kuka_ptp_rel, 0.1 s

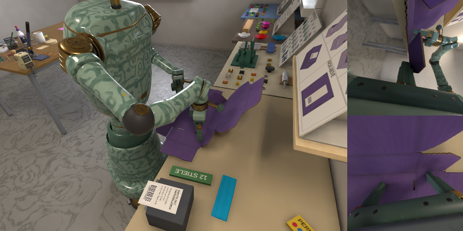R joints 79 23 -90 99 95 -99 97, 474 -62 757, 7 2 -100, 18 -98 -1, 110. L joints -28 32 -5 119 128 -51 -5, 290 141 755, 43 -89 -17, 0 -19 98, 0. Torso joints 242. Base. Camera 653 -686 1360, -35 70 -63, 91 40 -7

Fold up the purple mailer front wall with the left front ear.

R: PTP_REL {A1 -0.01, A2 0.08, A3 0.02, A4 0.06, A5 -0.02, A6 0.03, A7 -0.04}
R: GRIP(110.0)
L: PTP_REL {A1 4.07, A2 5.20, A3 -1.98, A4 1.91, A5 -3.26, A6 0.78, A7 6.48}
L: GRIP(0.3)
